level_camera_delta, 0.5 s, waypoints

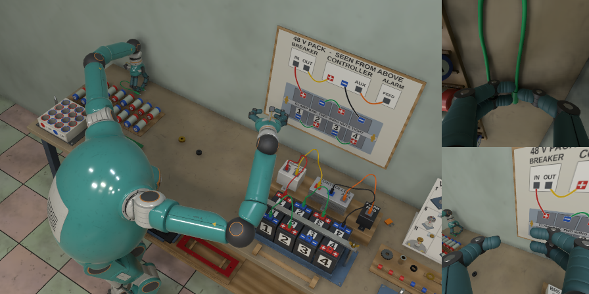R 237 1193 1307, 11 24 96, 99 1 -11, 42, tips 0 -30 130, 12 29 130, -12 29 131. L -319 1607 1887, 12 97 -20, 54 10 84, 4, tips 0 11 129, 12 -8 129, -12 -11 131. Base. Camera 1603, 4 73 68, 100 -5 0

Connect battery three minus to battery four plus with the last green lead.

R498500504t500500500i500500500m500500500 L503458498500500500496t500477482i500518488m500522486 B500500500
